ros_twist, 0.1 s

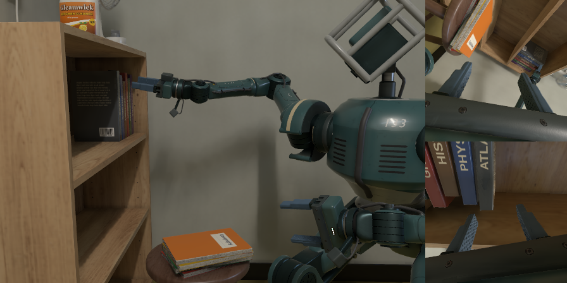R 296 -716 524, 68 -71 15, 73 64 -24, 63. L 321 -67 218, 8 -98 -20, 28 -17 95, 76. Camera 996 397 528, -67 -72 -16, -73 68 0

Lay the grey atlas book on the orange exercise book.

right_twist: {linear: {x: -0.023, y: -0.119, z: 0.111}, angular: {x: 0.53, y: -0.31, z: 0.07}}
right_gripper: {position: 0.063}
left_twist: {linear: {x: 0.000, y: 0.000, z: 0.000}, angular: {x: 0.00, y: 0.00, z: 0.00}}
left_gripper: {position: 0.076}
